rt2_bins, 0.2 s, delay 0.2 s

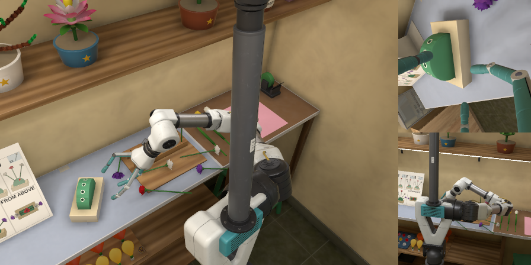R 509 76 106, 33 55 -77, -85 -17 -49, 84, tips 0 -64 200, 15 9 200, -55 32 200. Base. Camera -251 414 1152, 51 -50 -70, -66 -75 5

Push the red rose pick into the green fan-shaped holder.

0 121 115 129 103 116 170 167 128 134 128 128 128 128 133 125 128 128 128 128
